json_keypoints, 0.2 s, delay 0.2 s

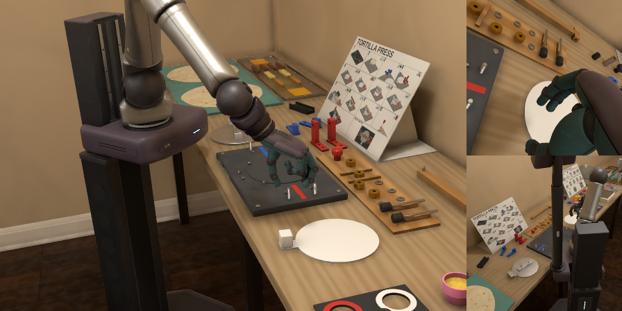R 548 -54 110, 0 1 -100, 81 58 0, 46, tips 15 17 124, 24 77 125, 6 78 126, -10 40 66, -21 39 59. Base. Camera 1176 -1078 682, -56 73 -39, 81 59 -7
{"arm": {"points": [548.2, -55.1, 229.8, 521.2, -73.3, 109.8, 574.7, -35.1, 109.9], "thumb": [15.0, 16.6, 123.9], "index": [23.8, 77.1, 125.2], "middle": [6.0, 77.6, 125.6], "ring": [-9.8, 40.1, 66.4], "little": [-21.5, 39.3, 59.2]}, "base": [0.0, 0.0, 0.000]}

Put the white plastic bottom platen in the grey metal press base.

{"arm": {"points": [586.6, -148.2, 208.0, 562.1, -169.6, 87.9, 611.8, -126.4, 88.1], "thumb": [15.2, 16.3, 123.9], "index": [23.7, 77.7, 125.1], "middle": [6.0, 77.3, 125.9], "ring": [-9.8, 40.2, 66.6], "little": [-20.7, 38.8, 59.5]}}
